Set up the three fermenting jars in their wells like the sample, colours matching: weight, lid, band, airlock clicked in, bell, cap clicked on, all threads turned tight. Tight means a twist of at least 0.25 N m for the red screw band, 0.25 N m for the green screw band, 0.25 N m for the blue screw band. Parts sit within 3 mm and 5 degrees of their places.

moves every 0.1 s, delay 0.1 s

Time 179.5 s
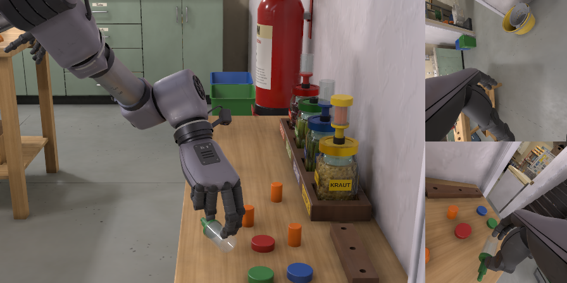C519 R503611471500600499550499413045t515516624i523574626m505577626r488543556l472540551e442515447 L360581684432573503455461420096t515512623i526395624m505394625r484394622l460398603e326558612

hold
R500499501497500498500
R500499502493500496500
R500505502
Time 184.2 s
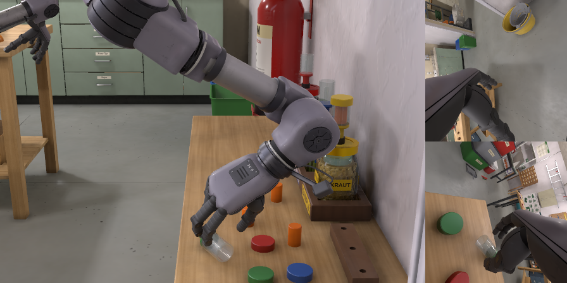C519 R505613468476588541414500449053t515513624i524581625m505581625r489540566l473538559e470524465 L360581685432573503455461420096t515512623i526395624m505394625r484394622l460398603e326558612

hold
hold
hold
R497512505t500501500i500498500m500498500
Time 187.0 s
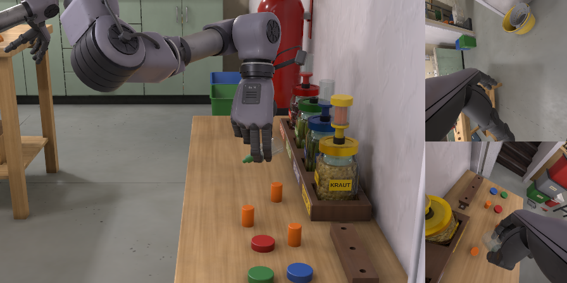C519 R526597519513594530478532408027t515525624i522567625m505567625r488542556l472540551e460543479 L360581685432573503455461420096t515512623i526395624m505394625r484394622l460398603e326558612

R523481559502487476500
R523480559501488476500
R523480559500487475500
R523481559498487475500
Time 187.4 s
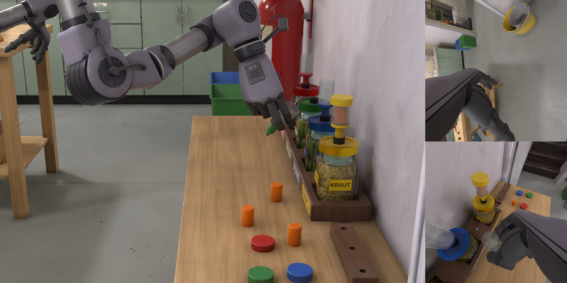C519 R538586547541583539512538408027t515525624i522567625m505567625r488542556l472540551e451558505 L360581685432573503455461420096t515512623i526395624m505394625r484394622l460398603e326558612

R524482559497487475500
R526482559497486475500
R528482557496485474500
R526486549496484474500
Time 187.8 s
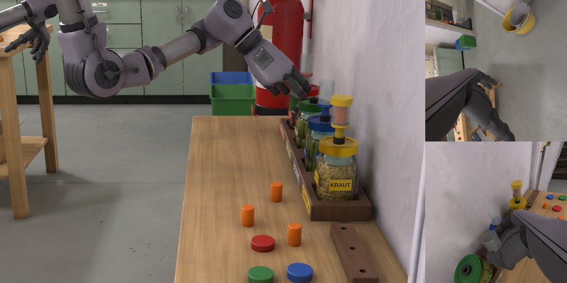C519 R549577571559566546541524412027t515525624i522567625m505567625r488542556l472540551e444561528 L360581685432573503455461420096t515512623i526395624m505394625r484394622l460398603e326558612

R524490543496484475500
R518495531496487480500
R512498520498490487500
R505501510499494493500
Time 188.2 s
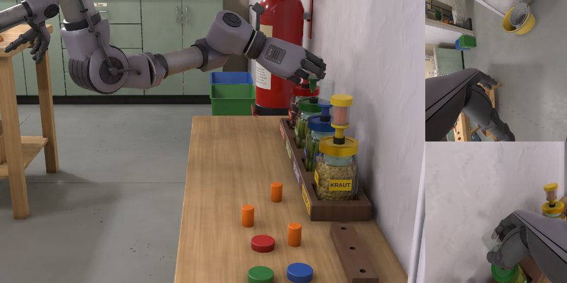C519 R558572586568550554560504420027t515525624i522567625m505567625r488542556l472540551e445560536 L360581685432573503455461420096t515512623i526395624m505394625r484394622l460398603e326558612

hold
hold
hold
hold
hold
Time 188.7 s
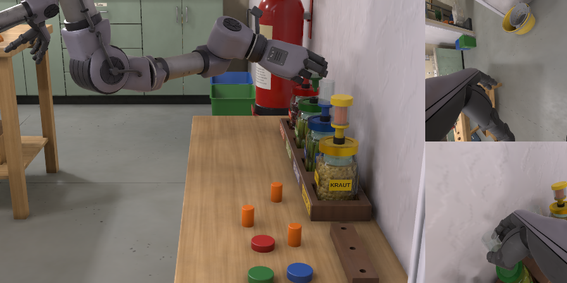C519 R559572589568547557564500423027t515525624i522567625m505567625r488542556l472540551e445560535 L360581685432573503455461420096t515512623i526395624m505394625r484394622l460398603e326558612

R500501500
hold
R500501500
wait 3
R501503500497500501500
R501506500494500502500
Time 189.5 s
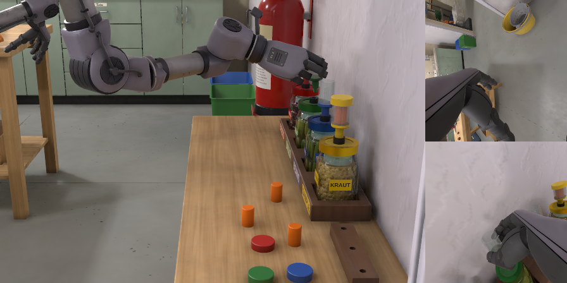C519 R559572589568547557564500423027t515525624i522567625m505567625r488542556l472540551e445560535 L360581685432573503455461420096t515512623i526395624m505394625r484394622l460398603e326558612

R500508501495500502500
R499509500
R500509500
R500508500
